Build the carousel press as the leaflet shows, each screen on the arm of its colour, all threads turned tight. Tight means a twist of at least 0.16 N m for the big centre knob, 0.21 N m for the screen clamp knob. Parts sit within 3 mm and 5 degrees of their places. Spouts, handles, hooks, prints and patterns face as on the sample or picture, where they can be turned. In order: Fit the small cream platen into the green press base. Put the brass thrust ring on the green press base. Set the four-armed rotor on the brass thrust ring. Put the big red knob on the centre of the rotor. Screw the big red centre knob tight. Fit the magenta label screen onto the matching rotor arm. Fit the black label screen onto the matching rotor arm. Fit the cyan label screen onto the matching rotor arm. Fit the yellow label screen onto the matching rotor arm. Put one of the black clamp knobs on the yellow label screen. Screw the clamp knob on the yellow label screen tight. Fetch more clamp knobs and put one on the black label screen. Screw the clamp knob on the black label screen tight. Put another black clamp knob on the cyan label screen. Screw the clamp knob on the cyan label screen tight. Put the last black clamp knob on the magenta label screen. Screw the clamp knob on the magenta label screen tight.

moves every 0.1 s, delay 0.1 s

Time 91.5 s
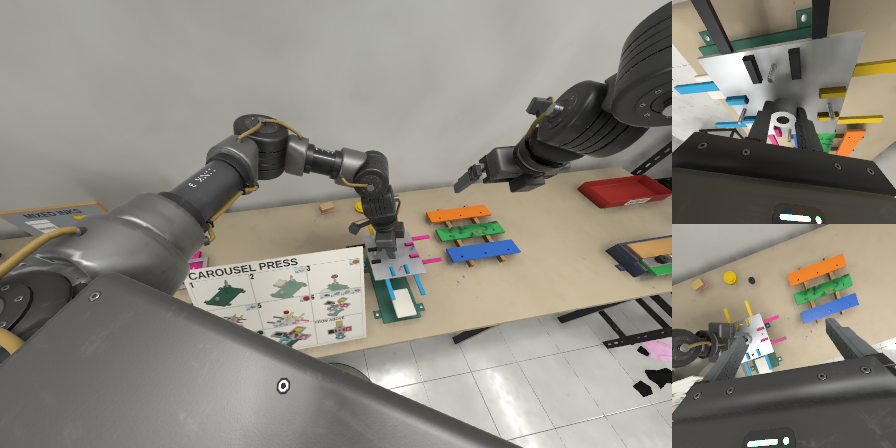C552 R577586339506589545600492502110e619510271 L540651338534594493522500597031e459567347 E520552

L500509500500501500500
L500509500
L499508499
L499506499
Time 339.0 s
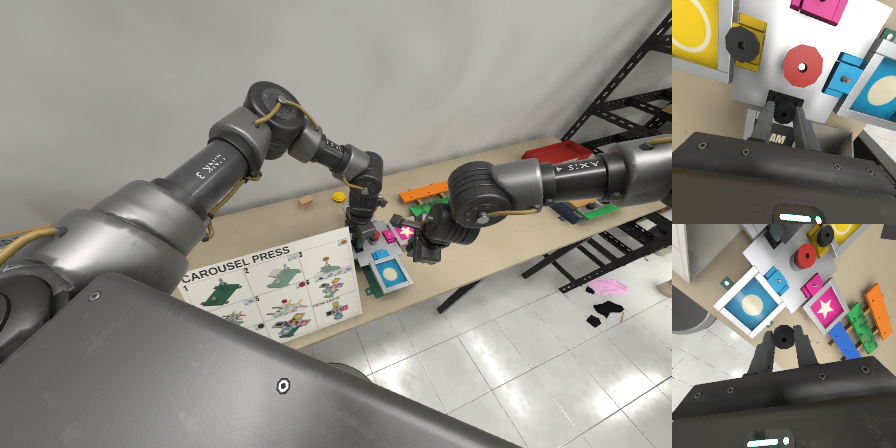C552 R549636332497594534514467593027e600536295 L515661353500600500529500404027e467553346 E520552

Re501500500 L501501500500556500500e499502500
Re501500500 L501501500500556500500e499502500
Re500499500 L501501500500557500500e499501500
Re500499500 L501501500500555500500e499501500
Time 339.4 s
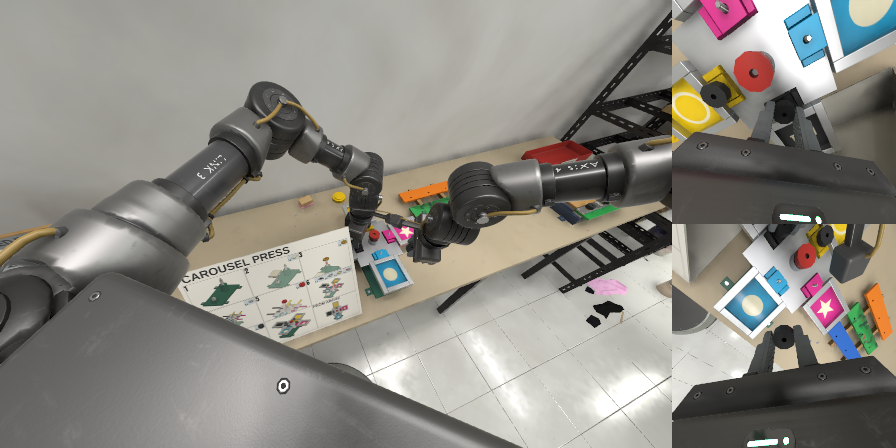C552 R549636332497594534514467593027e600536295 L515662353500600500444500417027e467554346 E520552

L501501500500547500500
L500501500500535500500
L500501500500520500500
hold
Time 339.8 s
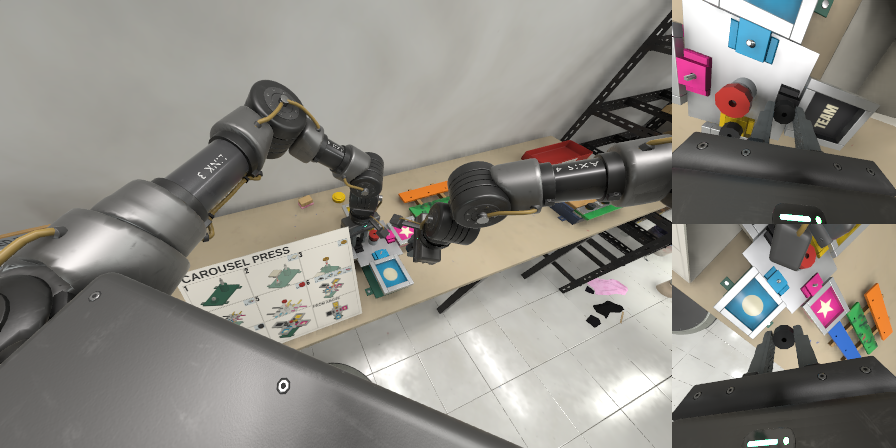C552 R549636332497594534514467593027e600536295 L515662353500600500407500463027e468552346 E520552

hold
hold
L501500500500488500511
L501500500500474500500
